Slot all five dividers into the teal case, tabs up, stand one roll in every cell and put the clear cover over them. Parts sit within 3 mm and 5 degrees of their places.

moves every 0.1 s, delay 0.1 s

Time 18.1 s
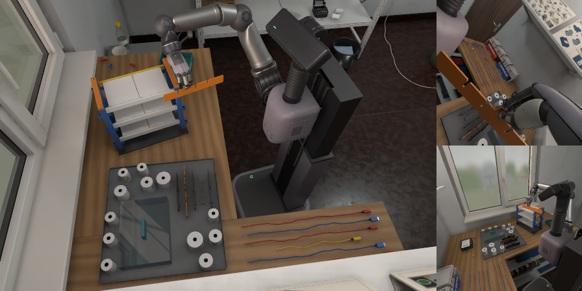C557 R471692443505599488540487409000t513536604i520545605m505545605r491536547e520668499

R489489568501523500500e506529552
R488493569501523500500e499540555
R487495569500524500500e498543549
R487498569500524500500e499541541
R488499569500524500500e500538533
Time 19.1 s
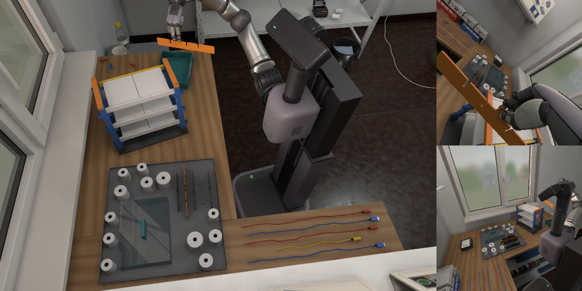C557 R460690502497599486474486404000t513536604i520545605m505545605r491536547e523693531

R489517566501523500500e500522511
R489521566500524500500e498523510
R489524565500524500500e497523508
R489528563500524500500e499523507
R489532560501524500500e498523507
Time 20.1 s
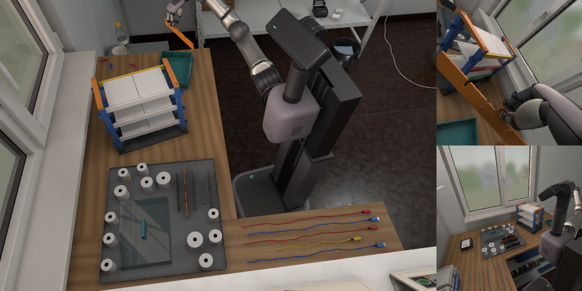C557 R451715555489599491419486443000t513536604i520545605m505545605r491536547e524713539

R493556539500525500500
R494559533500525500500
R495562528501525501500
R497564522501524501500
R498565517501524501500
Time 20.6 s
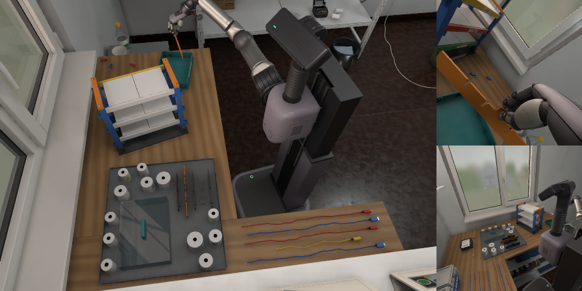C557 R448740570487599495404486476000t513536604i520545605m505545605r491536547e530728543

R499566511500524501500
R499564506500523501500
R500557502500517500500
R500547499t505533479i495479489r500501500
R500534499
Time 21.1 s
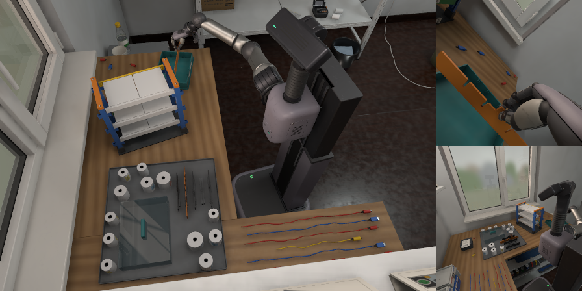C557 R447766575486599500401486506000t513536604i520545605m505545605r491536547e540743543

R500523499
hold
hold
hold
hold
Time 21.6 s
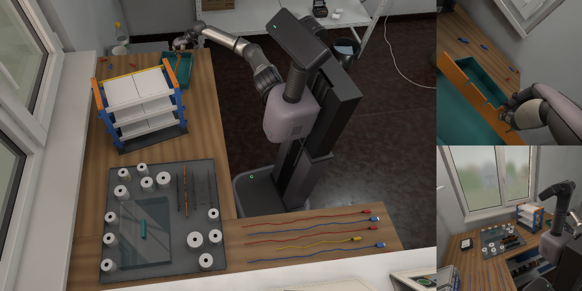C557 R447774575486599500401486508000t513536604i519545605m505545605r491537547e542746542

hold
R500499499
R500499498
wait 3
R500500498500500502500
R501500498499499503500
R502501499499498504500
R502501499499498504500
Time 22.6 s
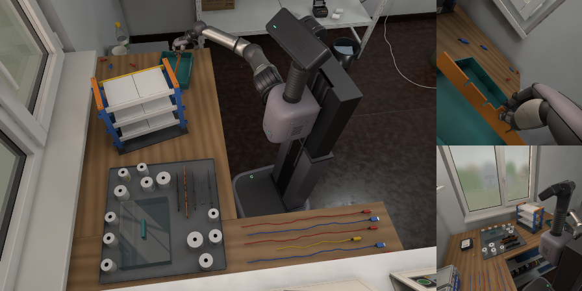C557 R447774574484599500402484507000t513536604i519545605m505545605r491537547e543746542

R502504499
R501505499
R501508499
R500508499
R500506499
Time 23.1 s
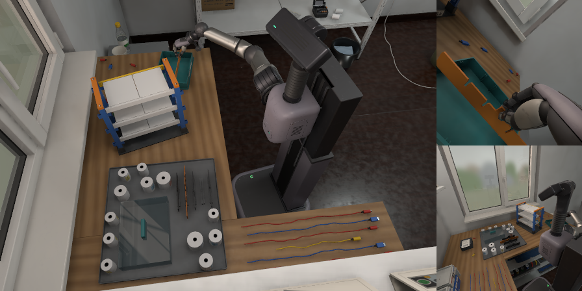C557 R447776574481598499402481506000t513536604i519545605m505545605r491537547e544748542

hold
hold
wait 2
R501498499
R501497499
hold
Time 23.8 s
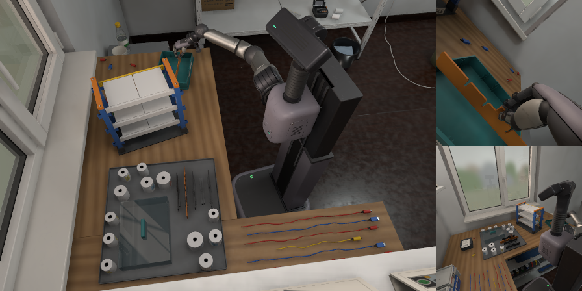C557 R447778574481598499402481506000t513536604i519545605m505545605r491537547e544749542

hold
R500500499
hold
hold
hold
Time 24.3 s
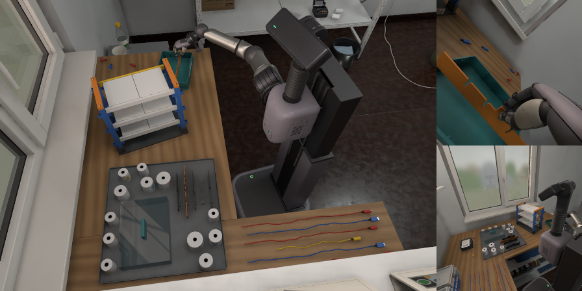C557 R448778575481598499402481506000t513536604i519545605m505545605r491537547e544749542

hold
R500501499500499500500
R500503499t504532480i496479488
R500504499
R500505499
R500506499
R500507499
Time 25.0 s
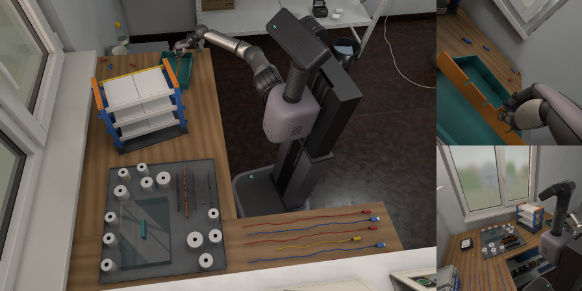C557 R448779574481598499402481505000t512536604i519545605m505545605r491537547e544749542

R500507499
R500506499e499505498
R500506499
R500506499
R501506499
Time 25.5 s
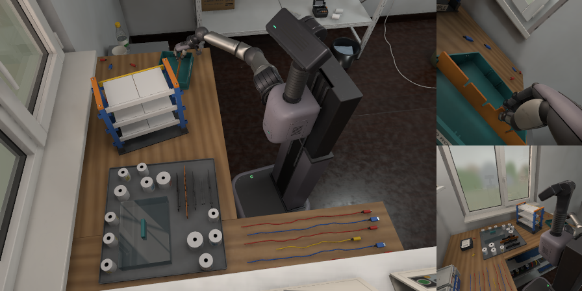C557 R447783575481598498402481505000t512536604i519545605m505545605r491537547e544750541

R501506499
R500507499
R500507499
R500506499
R500505498
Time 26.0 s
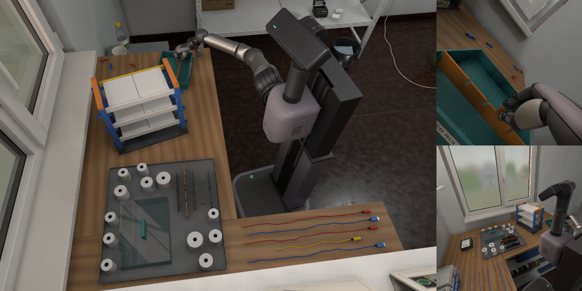C557 R447786575481598499402481505000t512536604i519545605m505545605r491537547e544751541

hold
hold
R501501499
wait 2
R500500499t502520491i498488495m499489494
Rt500502500i500499500m500499500
Rt500499500i499501500m501501500
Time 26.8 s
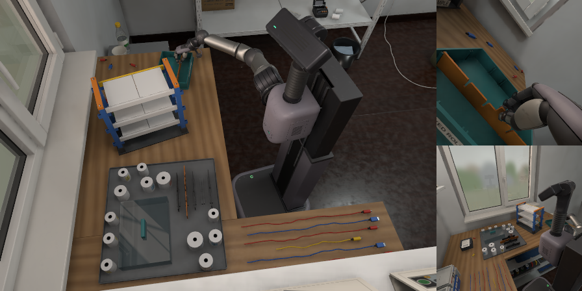C557 R448787574481598499402481505000t512535604i520545605m504545605r491537547e544751541

R500500499t500498500i500502500m501503500
Rt500497499i500503499m500503499
R500498499t500493500i500507500m500507500r500499502
R500488499t500493500m500505500r500498505
R500475499t500495500i500504500r500498505
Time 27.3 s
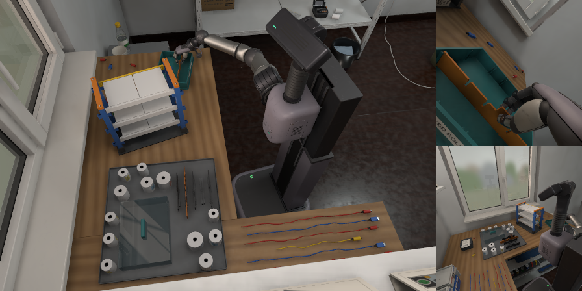C557 R447787575481598498402481505006t512531604i520549605m505549605r491536547e544751541

R500458499r500498505e497489504
R500444499r500499504e494485505
R500433498500499500500m501500500e491481505
R500428498r500500502e487477505
R500426497500498499500
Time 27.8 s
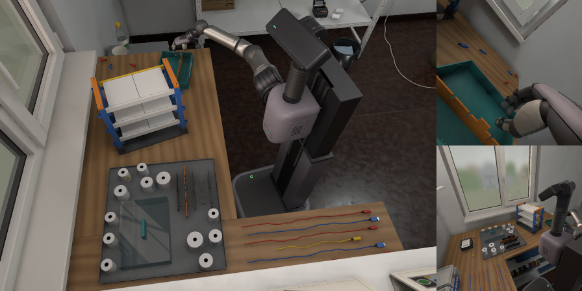C557 R447770575481598498402481505014t512526604i520553605m505552605r491534554e543747542

R500426496
R501426492501498499500
R501427488
R502429482500498499500
R502431476500498499500
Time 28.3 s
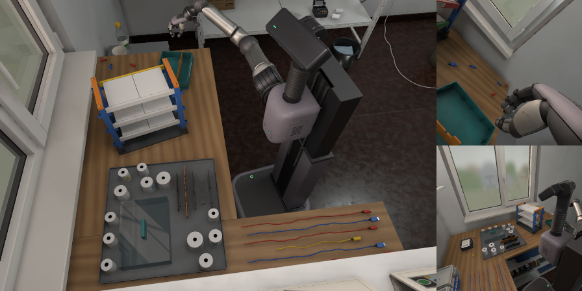C557 R448739573482598498402482502014t512526604i520553605m506552605r491534555e536735544

R503435467
R504440459501498500500
R505448450
R506455443500498499500
R506464437
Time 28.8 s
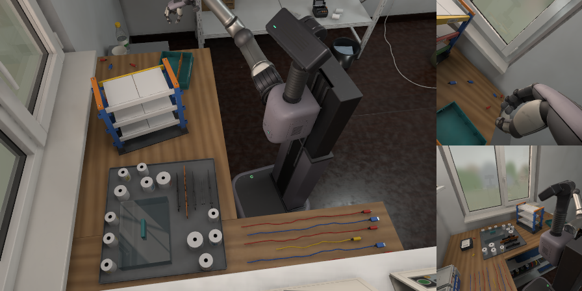C557 R449713559482598498402482500014t512526604i520553605m506552605r491534555e530724542

R506471433500498499500
R506478430
R507483429
R507488428500499499500
R507492427500498499500
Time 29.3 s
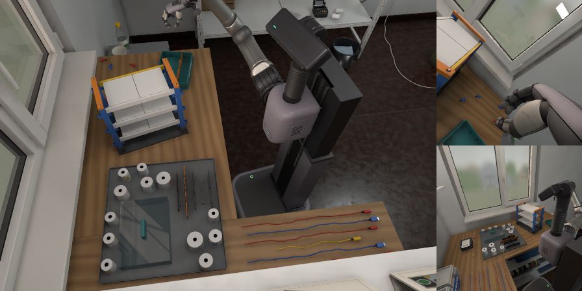C557 R451701532483599498401483498014t512526604i520553605m506552605r491534555e527719541

R507494427
R507496427500498499500
R507498427
R507499426
R507499426499498499500
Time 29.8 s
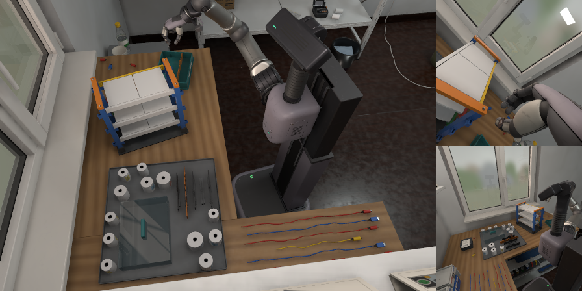C557 R454698501485599499401485496014t512526604i520553605m506552605r491534555e523712538

R508500427
R508500427
R508500427500499499500
R507500426e478468468
R507501426500498500500e477469463
